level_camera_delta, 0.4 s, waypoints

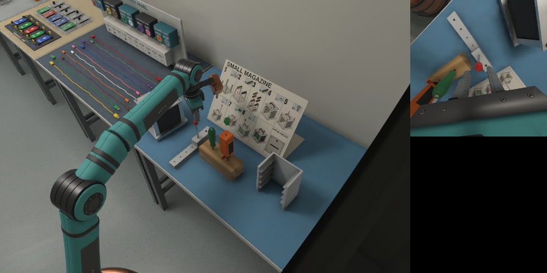R -123 953 929, 0 100 0, -39 0 92, 36. Base. Camera 1142, -6 76 65, 100 8 0

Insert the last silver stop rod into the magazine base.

R499533499 B500500500
